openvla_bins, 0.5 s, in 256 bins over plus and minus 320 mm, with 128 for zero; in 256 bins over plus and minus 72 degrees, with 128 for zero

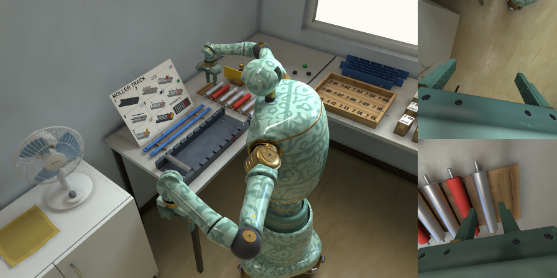R 16 -335 1988, 6 72 69, -77 -41 49, 40. L -112 292 1202, 4 72 69, 87 31 -38, 110. Base. Camera 1998, -5 -73 -69

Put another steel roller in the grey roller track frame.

130 142 139 128 128 128 93 128 128 128 128 128 128 255 128 128 128
